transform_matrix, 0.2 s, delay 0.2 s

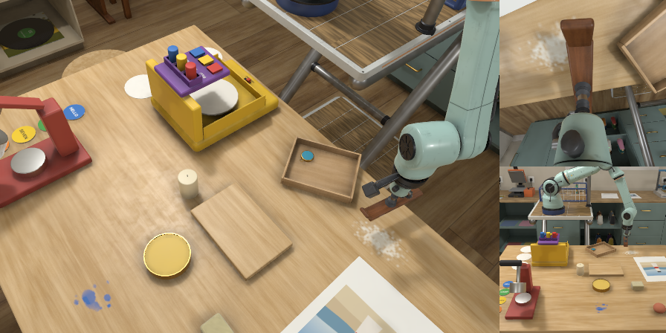R 472 462 61, 0 0 -100, 0 -100 0, 0. Camera 1031 604 797, -41 -44 -80, -78 63 5
matrix: 1.000 -0.001 -0.001 0.472 -0.001 -1.000 0.000 0.462 -0.001 0.000 -1.000 0.061; gripper: 0.000

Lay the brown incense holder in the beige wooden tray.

matrix: 1.000 0.000 -0.001 0.472 0.000 -1.000 0.000 0.457 -0.001 0.000 -1.000 0.060
